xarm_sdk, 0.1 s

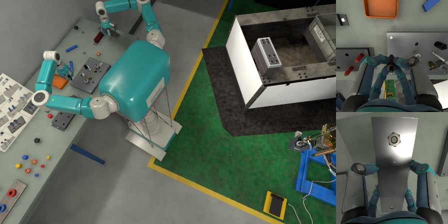R 496 -300 139, -1 0 -100, 72 70 -1, 53, tips 0 -35 122, 34 0 122, 0 32 122, -31 0 122. L 500 163 135, -1 -1 -100, 79 -61 0, 14, tips 0 13 123, 15 0 122, 0 -14 122, -13 0 122. Base. Camera -504 458 1298, 21 -33 -92, -85 -52 -1
right.set_servo_cartesian([496.4, -299.9, 139.5, -179.6, -0.4, 134.3])
right.set_gripper_position(359)
right.move_thumb(0.0, -34.6, 122.5)
right.move_index(33.5, 0.0, 122.1)
right.move_middle(0.0, 32.1, 122.5)
right.move_ring(-31.0, 0.0, 122.4)
left.set_servo_cartesian([500.2, 162.8, 135.2, -179.9, 0.4, 52.4])
left.set_gripper_position(96)
left.move_thumb(0.0, 13.3, 122.5)
left.move_index(14.9, 0.0, 122.2)
left.move_middle(0.0, -14.4, 122.3)
left.move_ring(-13.1, 0.0, 122.3)
base.move(0.0, 0.0, 0.0)

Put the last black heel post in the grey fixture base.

right.set_servo_cartesian([496.3, -299.9, 139.9, -179.6, -0.5, 134.3])
right.set_gripper_position(255)
right.move_thumb(0.0, -29.3, 121.5)
right.move_index(27.6, -3.0, 121.1)
right.move_middle(3.0, 30.0, 122.4)
right.move_ring(-29.5, -3.0, 122.1)
left.set_servo_cartesian([513.9, 110.0, 116.9, -180.2, 0.4, 52.4])
left.set_gripper_position(1)
left.move_thumb(0.0, 1.5, 116.3)
left.move_index(-2.5, 0.0, 112.4)
left.move_middle(0.0, 3.1, 112.4)
left.move_ring(2.9, 0.0, 113.3)
base.move(0.2, 0.0, 0.0)
